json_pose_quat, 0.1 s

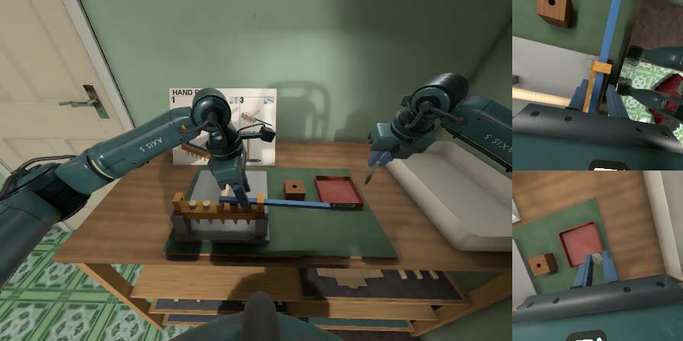R 535 -319 999, 36 -4 -93, -9 -100 0, 18. L 428 34 977, -1 -24 -97, -100 0 1, 34. Base. Head 1 39. Camera 115 1 1302, 78 1 -63, 2 -100 0
{"right": {"position": [0.535, -0.319, 0.999], "rotation": [0.011, 0.982, -0.045, 0.182], "gripper": 0.018}, "left": {"position": [0.428, 0.034, 0.977], "rotation": [0.087, 0.702, -0.702, 0.082], "gripper": 0.034}, "base": [0.000, 0.000, 0.000], "head": [0.017, 0.679]}

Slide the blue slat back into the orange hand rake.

{"right": {"gripper": 0.000}, "left": {"position": [0.428, 0.033, 0.966], "rotation": [0.088, 0.701, -0.703, 0.083]}}
